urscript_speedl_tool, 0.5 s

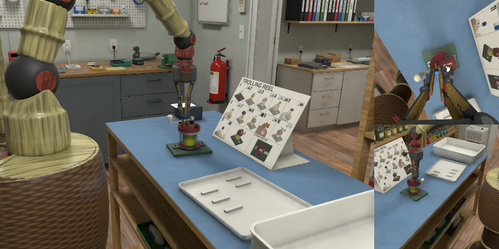R -6 381 1385, 0 100 0, 100 0 8, 10. Camera 553, 1 30 95, 100 -2 0

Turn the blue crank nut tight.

speedl(in_tool([0.000, 0.000, 0.000, 0.00, 0.00, 0.91]), a=5)
rq_move(207)
